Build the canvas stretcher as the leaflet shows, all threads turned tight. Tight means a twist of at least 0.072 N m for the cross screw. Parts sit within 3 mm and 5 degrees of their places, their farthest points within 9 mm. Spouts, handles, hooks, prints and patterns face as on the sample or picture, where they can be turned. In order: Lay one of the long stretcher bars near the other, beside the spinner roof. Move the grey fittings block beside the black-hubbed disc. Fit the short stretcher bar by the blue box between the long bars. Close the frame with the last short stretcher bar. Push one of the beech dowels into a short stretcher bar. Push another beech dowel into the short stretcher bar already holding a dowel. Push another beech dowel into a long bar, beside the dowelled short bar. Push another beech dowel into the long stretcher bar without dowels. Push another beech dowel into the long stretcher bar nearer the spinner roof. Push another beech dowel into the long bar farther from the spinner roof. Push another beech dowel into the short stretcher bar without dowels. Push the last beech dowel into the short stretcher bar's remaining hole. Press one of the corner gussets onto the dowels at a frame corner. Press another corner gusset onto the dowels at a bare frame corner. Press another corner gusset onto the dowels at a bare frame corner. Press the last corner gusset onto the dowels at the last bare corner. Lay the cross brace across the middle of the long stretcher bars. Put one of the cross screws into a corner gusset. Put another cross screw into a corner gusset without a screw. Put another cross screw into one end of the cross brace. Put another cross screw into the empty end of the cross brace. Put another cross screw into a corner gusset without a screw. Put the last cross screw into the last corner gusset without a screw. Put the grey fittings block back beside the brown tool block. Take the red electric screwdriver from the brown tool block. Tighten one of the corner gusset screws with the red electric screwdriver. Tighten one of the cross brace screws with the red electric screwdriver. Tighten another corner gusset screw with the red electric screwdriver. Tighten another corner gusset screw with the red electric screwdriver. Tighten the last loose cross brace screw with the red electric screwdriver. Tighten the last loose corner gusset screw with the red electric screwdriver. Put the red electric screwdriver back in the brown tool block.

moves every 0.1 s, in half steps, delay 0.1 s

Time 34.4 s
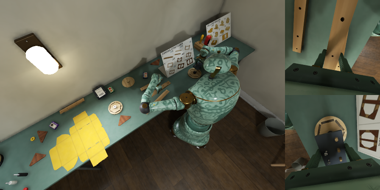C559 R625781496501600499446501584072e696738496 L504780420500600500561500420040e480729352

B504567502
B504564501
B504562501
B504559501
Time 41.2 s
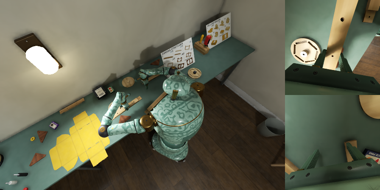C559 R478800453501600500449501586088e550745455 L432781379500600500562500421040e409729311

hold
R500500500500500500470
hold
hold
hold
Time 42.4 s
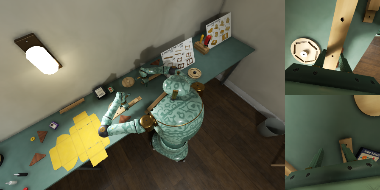C559 R479800462501600500449501586058e551744456 L432781379500600500562500421040e409729311

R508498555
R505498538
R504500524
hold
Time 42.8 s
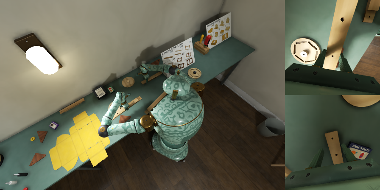C559 R480800472501600500448501585058e551742456 L432781379500600500562500421040e409729311

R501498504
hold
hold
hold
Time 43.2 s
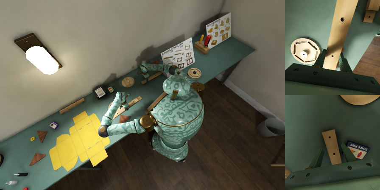C559 R481800474501600500448501585058e550742456 L432781379500600500562500421040e409729311

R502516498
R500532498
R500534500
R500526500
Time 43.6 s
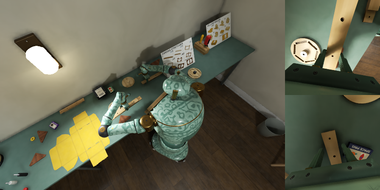C559 R481804473502600500448501585058e550744456 L432781379500600500562500421040e409729311

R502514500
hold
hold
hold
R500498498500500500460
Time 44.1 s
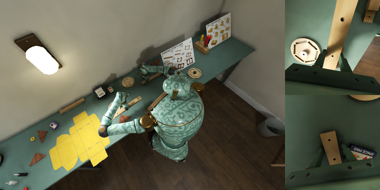C559 R481807474501600500448501585058e550746455 L432781379500600500562500421040e409729311

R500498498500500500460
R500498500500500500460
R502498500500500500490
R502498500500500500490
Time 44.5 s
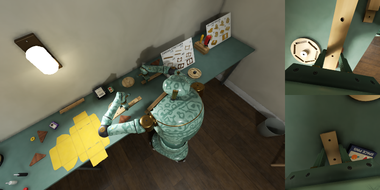C559 R481807474501600500448501585039e550746455 L432781379500600500562500421040e409729311

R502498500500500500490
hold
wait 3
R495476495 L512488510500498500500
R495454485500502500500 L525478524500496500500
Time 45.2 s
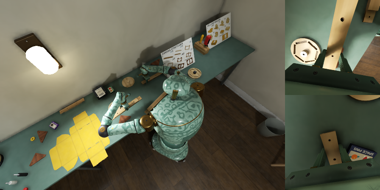C559 R481807473501600500448501585039e550746455 L432780380500600500562500421040e409729311

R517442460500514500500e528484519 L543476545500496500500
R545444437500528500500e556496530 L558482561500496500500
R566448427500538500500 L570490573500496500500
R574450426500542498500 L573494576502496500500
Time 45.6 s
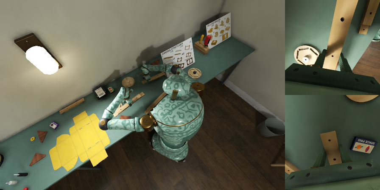C559 R485795464501600501460500592039e556743459 L442777390500600500564500423040e408729324

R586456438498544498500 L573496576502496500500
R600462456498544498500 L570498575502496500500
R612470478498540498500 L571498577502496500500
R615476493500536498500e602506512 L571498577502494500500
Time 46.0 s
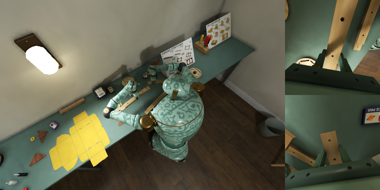C559 R504787453501600500490500599039e572743464 L457776406500600500567500425040e412729346

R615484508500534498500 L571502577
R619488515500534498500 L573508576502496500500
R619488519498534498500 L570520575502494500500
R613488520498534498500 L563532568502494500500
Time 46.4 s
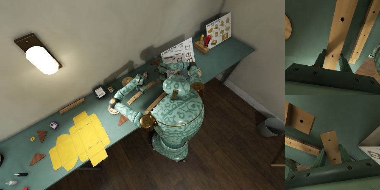C559 R528784454500600500514500599039e594743465 L472777422500600501569500428040e422730367

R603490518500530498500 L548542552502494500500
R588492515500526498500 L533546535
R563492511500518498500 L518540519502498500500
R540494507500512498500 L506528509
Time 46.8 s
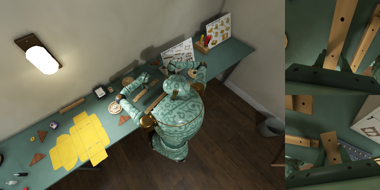C559 R547782458500600500534500594039e616741460 L482786432500600501572500430040e432735378

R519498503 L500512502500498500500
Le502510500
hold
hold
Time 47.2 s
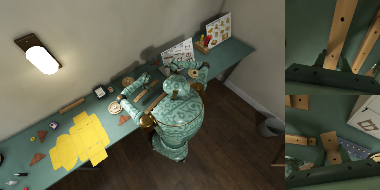C559 R551781458501600500538500593039e621740458 L482789432500600501573500431040e433737379

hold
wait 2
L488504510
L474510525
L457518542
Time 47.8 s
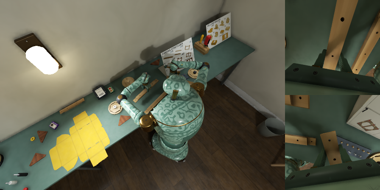C559 R551781458501600500538500593039e621740458 L481790434500600501573500431040e433738379

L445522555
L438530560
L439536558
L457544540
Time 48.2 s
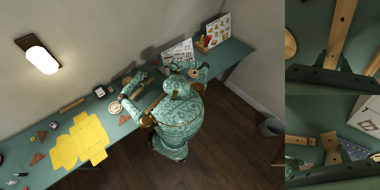C559 R551782458501600500538500593039e621740458 L469795445501600500573500431040e435739381

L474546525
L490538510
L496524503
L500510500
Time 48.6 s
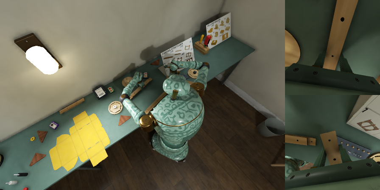C559 R551782458501600500538500593039e621740458 L464805450500600501573500431040e438743382

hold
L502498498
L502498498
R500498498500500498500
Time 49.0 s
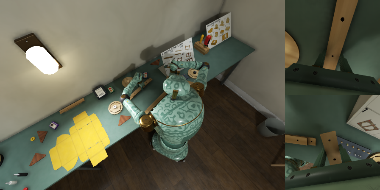C559 R551782458501600500538500593039e621740458 L464805450500600501573500431040e438743382

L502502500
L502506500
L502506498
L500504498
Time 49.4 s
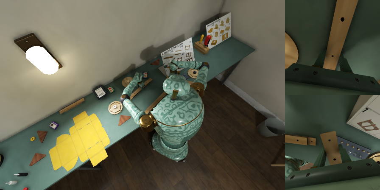C559 R550781458502600499538500593039e621740459 L464806450500600501573500431040e438744382

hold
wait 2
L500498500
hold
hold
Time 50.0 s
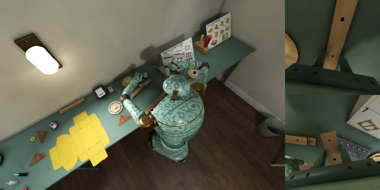C559 R551782458502600499538500593039e621740459 L464806450500600501573501431040e438744382

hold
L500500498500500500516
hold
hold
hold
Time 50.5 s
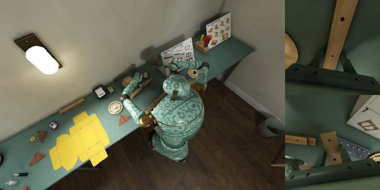C559 R550781458502600499538500593039e621740459 L464807450500600500573500431056e438744382

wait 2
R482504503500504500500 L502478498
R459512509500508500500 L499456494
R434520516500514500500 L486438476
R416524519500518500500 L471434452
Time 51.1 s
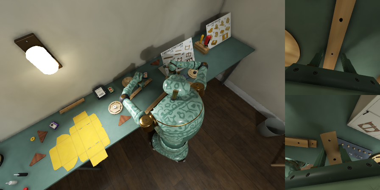C559 R547783459502600499540500592039e617741460 L464802449500600501573501431056e437742382

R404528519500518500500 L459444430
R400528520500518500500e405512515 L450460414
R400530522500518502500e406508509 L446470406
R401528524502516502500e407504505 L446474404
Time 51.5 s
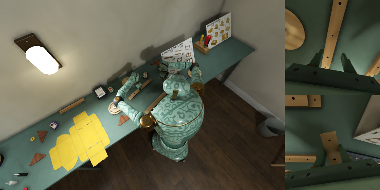C559 R528789464502600498551500586039e598746464 L456791437500600501573501431056e425735371

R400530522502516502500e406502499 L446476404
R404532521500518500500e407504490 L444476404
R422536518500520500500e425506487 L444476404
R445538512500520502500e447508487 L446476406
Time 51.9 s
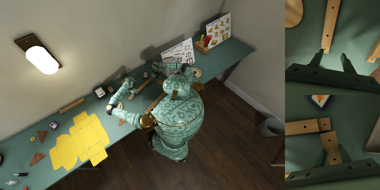C559 R508796469502600499562500579039e579746464 L445786418500600501573501431056e414732351

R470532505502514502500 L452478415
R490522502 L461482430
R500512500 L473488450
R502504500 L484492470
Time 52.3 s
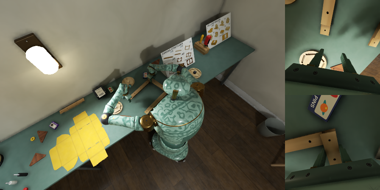C559 R500802471502600500569499572039e571748462 L434782401500600501573501431056e409729332

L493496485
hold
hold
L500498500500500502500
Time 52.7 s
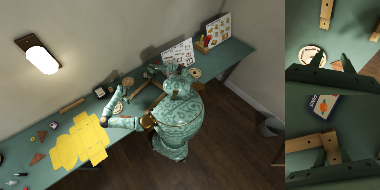C559 R500803471502600500569499572039e571749462 L432781397500600501573500431056e408729328

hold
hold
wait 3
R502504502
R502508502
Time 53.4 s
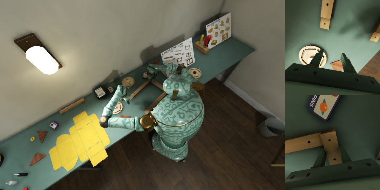C559 R500803471502600500569499572039e571749462 L432781397499600501573501431056e408728328

R502512502
R502514498
R499514496
R499510496
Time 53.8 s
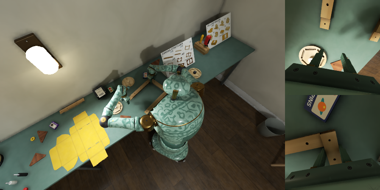C559 R500806471502600499569499572039e571750462 L432781397499600501573501431056e408728328

R500504498
hold
hold
R500500500500500500516
hold
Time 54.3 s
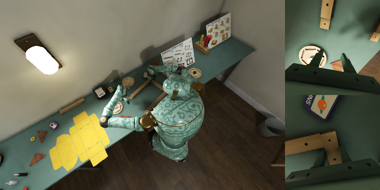C559 R500807471502600500569499572039e571751462 L432781397499600501573501431056e408728328

hold
hold
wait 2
R502478498
R502456498
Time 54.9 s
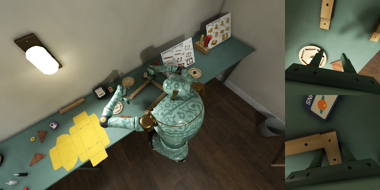C559 R500807471502600500569499572055e571751462 L432781397499600501573501431056e408728328

R500438500
R500436500
R500448500
R502468498
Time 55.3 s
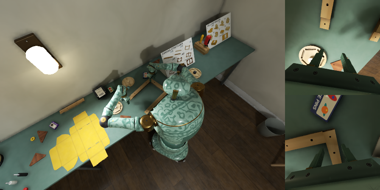C559 R500796471502600500569499572055e571744463 L432781397499600501573501431056e408728328

R502484498
hold
hold
R500500500
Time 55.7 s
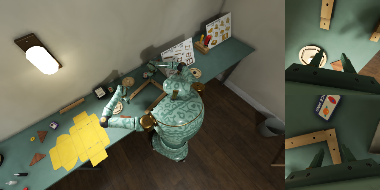C559 R500792471502600500569499572055e571742464 L432781397499600501573501431056e408728328

hold
B499503498
B498509493
B497517488
B497524483
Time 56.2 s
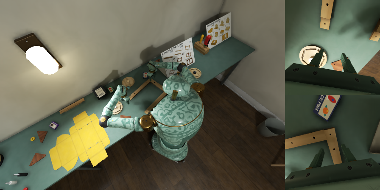C559 R500792470502600499570499571055e571742463 L431781397499600501572501430056e407728328

L500500498 B496531478
B495536474
B494541471
B493547467
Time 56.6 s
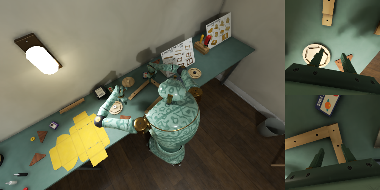C559 R499792465502600499575499567055e570742453 L425781396499600501567501426056e398728329

B493551463
B493555461
B492558459
B492559458
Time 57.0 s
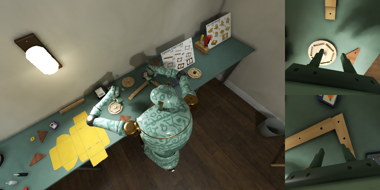C559 R496792455502600499581499558055e566742437 L416781395499600501559501419056e382728331

B492560457
B492561457
B492560457
B493558458
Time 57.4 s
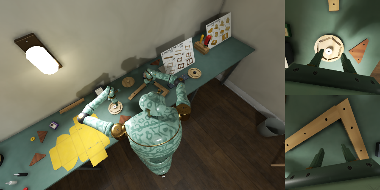C559 R492792445502600499588499548055e559742419 L405781395500600501548501412056e364728336

B493556460
B493553462
B493549465
B493544468
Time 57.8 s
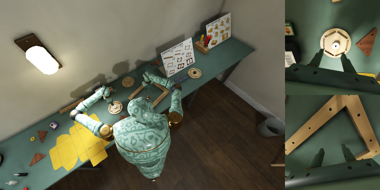C559 R487792437502600499593499537055e550742402 L395781397500600501538501407056e347728343

B494539472
B495533476
B496527481
B497521486
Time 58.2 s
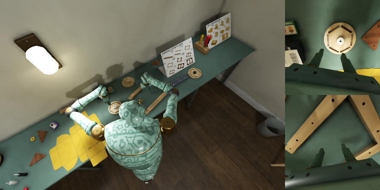C559 R484792431501600499595499530055e543742391 L388781399500600501530501405056e335728349

B498514491
B499506495
hold
hold
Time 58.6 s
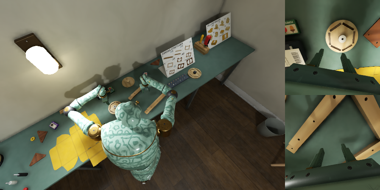C559 R483792429501600499596499527055e540742387 L386781399500600501528501404056e331728352

hold
hold
L478500500500498500540
L454500502502496500540
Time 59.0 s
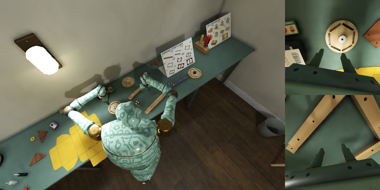C559 R483792429501600499596499528055e540742387 L386781399500600501528501404056e331728352

L423502504502494502540
L403504505502492502519
L394504507502490502500
L389504506502490502500
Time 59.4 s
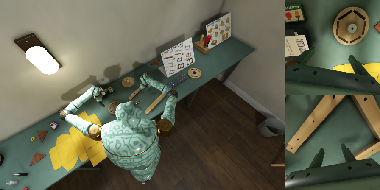C559 R483792429501600499596499528055e540742387 L369782400499600502533502406110e326728343

L387504506503490504500
L389506506503490504500
L390506508502490502500
L387504506502488502500
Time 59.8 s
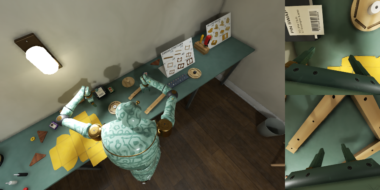C559 R483792429501600499596499528055e540742387 L346783402498600504539504408110e322728333

L389504506505488503500
L390504508505490503500
L390506508502492502500
L390510508502492502500
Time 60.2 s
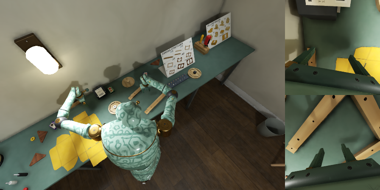C559 R483792429501600499596499528055e540742387 L322784404497600506546506412110e321729328

L394518507503490504500
L399526506505490503500
L428544507505490503500
L458558506502490502500
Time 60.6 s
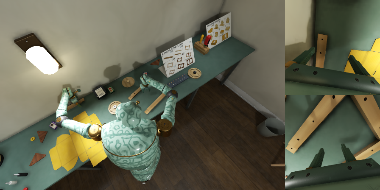C559 R483792429501600499596499528055e540742387 L300789405496600507552508415110e321730330

L484550503502494502500
L496532501
L500514500
hold
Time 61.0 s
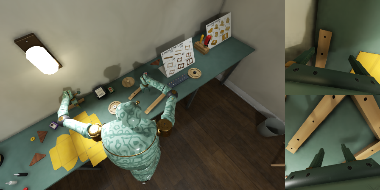C559 R483792429501600499596499528055e540742387 L297798405494600508555510417110e322733332

hold
hold
hold
L499508506
L496518513
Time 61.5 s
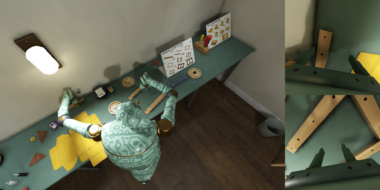C559 R483792429501600499596499528055e540742387 L297798405494600508555510417110e322733333

L496526511
L497526505
L498522500
L500516500500500500500
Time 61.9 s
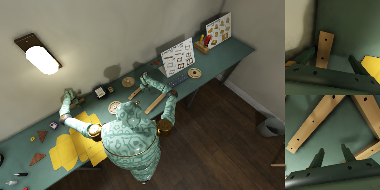C559 R483792429501600499596499528055e540742387 L296804407494600508555510417110e323735336

L502508500
hold
hold
hold
L500498500500500500460
